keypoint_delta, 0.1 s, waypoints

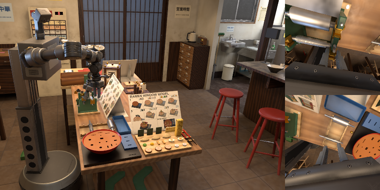R -305 661 1565, 1 100 -1, 78 -1 -62, 30. L -454 786 1808, -32 94 -10, 30 0 -95, 22. Base. Camera 941, 2 38 93, 100 -4 0

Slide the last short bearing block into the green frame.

R501499500 L502510500494500521506500479 B500500500
